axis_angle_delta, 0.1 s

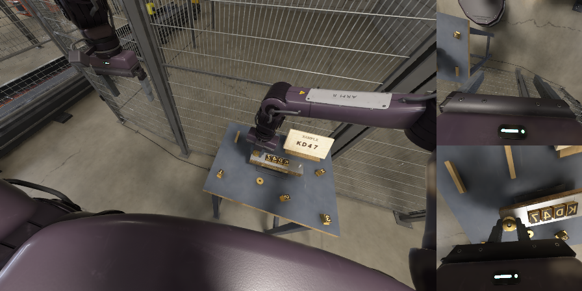R 485 -83 86, 0 0 -100, -29 -96 0, 28. L 461 356 337, 0 0 -100, 0 100 0, 110. Base. Camera 126 16 622, 56 11 -82, 19 -98 0

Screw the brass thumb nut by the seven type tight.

right position: 0.0 0.0 -0.1; rotation: 0.00 0.00 -1.00 29.6; gripper: 0.0
left position: 0.0 0.0 0.0; rotation: 0.99 -0.08 0.09 0.1
base: 0.0 0.0 0.0
